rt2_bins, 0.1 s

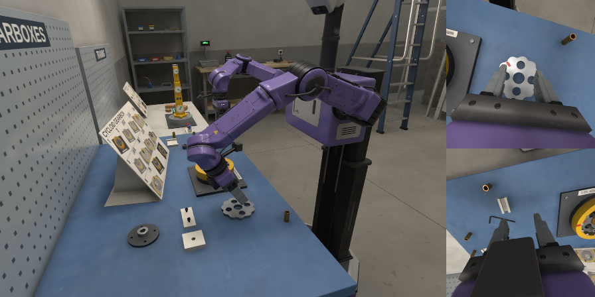R 449 -189 136, 1 1 -100, 0 100 1, 52. L 516 266 59, -53 -4 -85, -7 100 -1, 53. Base. Camera 728 894 514, -23 -88 -41, -96 27 -3

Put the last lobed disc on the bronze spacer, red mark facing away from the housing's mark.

0 123 116 127 128 128 128 115 128 128 128 128 128 128 110 128 128 128
